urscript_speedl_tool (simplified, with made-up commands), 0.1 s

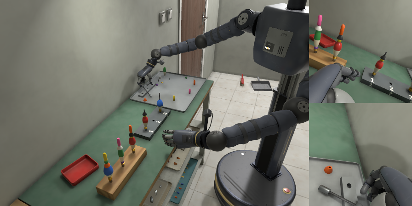R -97 705 1314, 1 100 -9, -88 -3 -48, 9, tips 17 30 106, 17 64 108, 6 44 74, -10 40 66, -22 39 60. L 72 644 763, -9 54 84, 100 4 8, 96, tips 15 12 123, 21 -106 124, 4 -106 125, -12 -107 122, -28 -104 102. Base. Camera 755, -3 54 84, 100 5 0

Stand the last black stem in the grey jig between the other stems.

right: speedl(in_tool([0.000, 0.000, 0.000, 0.00, 0.00, 0.00]), a=5)
right: rq_move(232)
right: set_thumb([0.000, 0.000, 0.000])
right: set_index([0.000, 0.000, 0.000])
right: set_middle([0.000, 0.000, 0.000])
right: set_ring([0.000, 0.000, 0.000])
right: set_little([0.000, 0.000, 0.000])
left: speedl(in_tool([0.000, 0.000, 0.000, 0.00, 0.00, 0.00]), a=5)
left: rq_move(0)
left: set_thumb([0.000, 0.000, 0.000])
left: set_index([0.000, 0.000, 0.000])
left: set_middle([0.000, 0.000, 0.000])
left: set_ring([0.000, 0.000, 0.000])
left: set_little([0.000, 0.000, 0.000])
set_base([0.000, 0.000, 0.00])
